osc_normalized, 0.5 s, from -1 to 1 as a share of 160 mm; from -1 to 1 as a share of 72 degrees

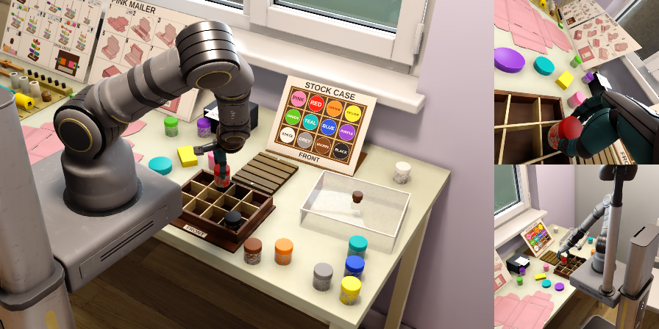R 387 -16 85, 0 0 -100, 65 76 0, 33, tips 13 15 104, 18 60 105, 3 61 105. Base. Camera -453 -742 894, 64 50 -58, 62 -78 2

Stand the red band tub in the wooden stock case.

[-0.005, 0.009, -0.123, 0.004, 0.029, 0.000, 0.55, 0.000, 0.000, 0.000, 0.000, 0.000, 0.000, 0.000, 0.000, 0.000, 0.000, 0.000, 0.000]
